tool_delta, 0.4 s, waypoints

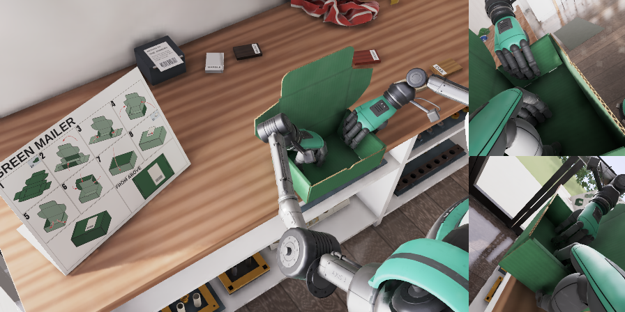R 337 1050 886, -19 98 5, -84 -14 -52, 26, tips 16 32 123, 21 73 125, 4 73 125, -12 72 122, -28 71 109. L 192 1056 804, 6 100 -8, -82 1 -58, 40, tips 15 -20 124, 21 -74 125, 4 -74 125, -12 -75 122, -28 -77 109. Base. Camera 1924, -1 78 62, 100 1 0

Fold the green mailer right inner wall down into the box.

R498498502498499500483t500509498i499491499m500494499r500497499l500499500 L500501511497502500509t500500500i500500500m499484505r500500500l500500500 B500500500
